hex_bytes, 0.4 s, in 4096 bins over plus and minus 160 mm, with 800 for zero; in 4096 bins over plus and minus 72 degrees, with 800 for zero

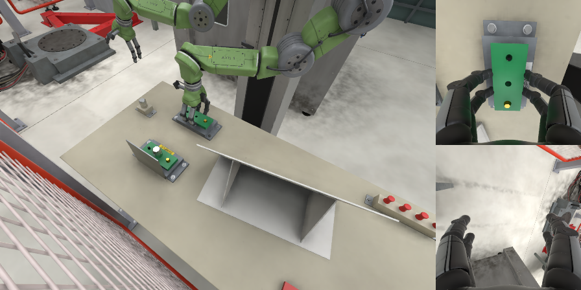R -447 527 939, -38 90 21, -83 -43 35, 126, tips 18 -74 147, 18 74 147, -18 74 147, -18 -74 147. L -79 600 567, 0 100 -1, 56 1 83, 48, tips 18 32 146, 18 -32 146, -18 -32 146, -18 32 146. Base. Camera 643, 1 82 58, 100 -1 0

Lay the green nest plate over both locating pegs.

8008008008008008000008008008008008008008008008008008008007FD800858800800800BE38008478208007A082D8007A083380086082D800800800
